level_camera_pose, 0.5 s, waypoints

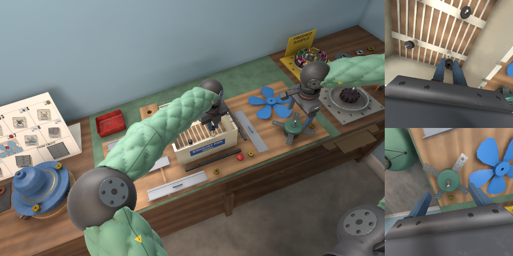R 329 750 562, 0 100 0, -34 0 94, 90. L -4 782 560, 0 100 0, 90 0 44, 19. Base. Camera 879, -9 81 58, 99 11 0
R582687391500600500466500594090 L499696390500600500590500544019 B500500500

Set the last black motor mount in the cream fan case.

L499696390500600500590500544011
